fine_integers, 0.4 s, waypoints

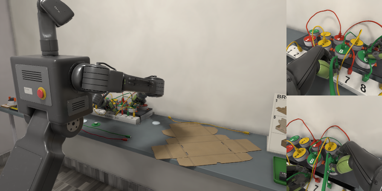R 651 25 901, -4 66 -75, 100 6 0, 6, tips 15 32 125, 15 62 125, 7 44 74, -10 40 66, -21 39 59. L 580 118 854, 48 -40 -78, -72 -69 -9, 9, tips 15 -30 124, 15 -64 125, 7 -44 74, -10 -40 66, -21 -39 59. Base. Camera -525 -747 1339, 83 49 -26, 50 -86 0
65057,2468,90079,-17338,-18428,-6597,607,1521,3193,12471,1540,6222,12538,656,4377,7445,-1001,4029,6570,-2138,3923,5943,58009,11807,85390,25561,-11477,9551,898,1496,-2978,12437,1522,-6364,12513,657,-4389,7378,-1024,-3997,6600,-2128,-3939,5945,0,0,0

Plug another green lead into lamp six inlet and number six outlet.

65088,2423,90097,-17340,-18429,-6596,0,1523,3641,12425,1642,5620,12538,652,4379,7457,-1010,4024,6611,-2139,3874,6001,58021,11805,85373,25560,-11475,9551,921,1498,-2928,12463,1483,-6415,12505,567,-4395,7370,-1032,-3993,6572,-2088,-3942,5964,-8,-24,-1
